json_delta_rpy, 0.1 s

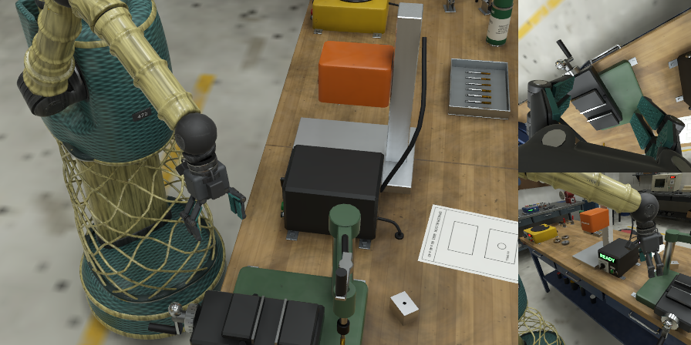R 842 -109 261, 20 -1 -98, 0 100 -1, 100. Camera 1896 -610 1476, -63 37 -68, 55 84 -5

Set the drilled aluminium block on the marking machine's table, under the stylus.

{"arm": {"position": {"x": 2.2, "y": 22.2, "z": -3.4}, "rotation": {"roll": 0.0, "pitch": -1.4, "yaw": 0.0}}}
